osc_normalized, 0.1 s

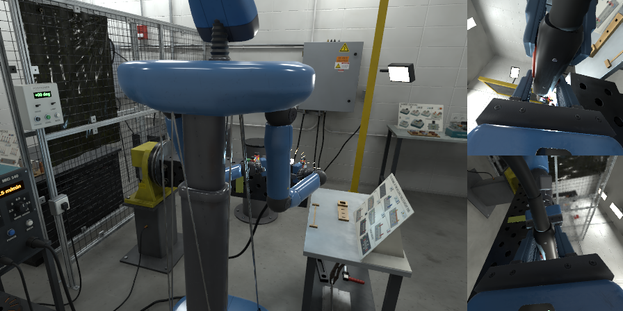R 476 -170 250, 40 91 -7, 0 8 100, 39. L 550 -173 249, 41 -91 8, 0 -9 -100, 46. Base. Camera -937 -372 791, 90 29 -31, 31 -95 1

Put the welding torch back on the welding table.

[0.000, -0.004, 0.000, 0.000, 0.000, 0.000, 0.38, -0.001, -0.008, -0.005, 0.000, 0.000, 0.000, 0.20, 0.000, 0.000, 0.000]
